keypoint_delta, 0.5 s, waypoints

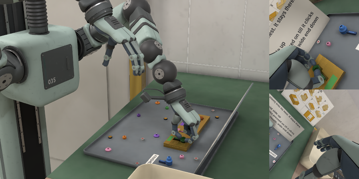R -31 271 845, 0 100 0, 84 0 -55, 81, tips 13 -10 103, 18 89 104, 3 90 105, -11 90 102. L 131 530 951, -9 100 0, -76 -7 65, 6, tips 14 -26 90, 15 -51 92, 5 -38 56, -8 -35 50. Base. Camera 549, 0 36 93, 100 1 0

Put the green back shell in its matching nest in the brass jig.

R500500500 L501501500496499503503500498t500501500i500498500m500500500r500500500 B500500500
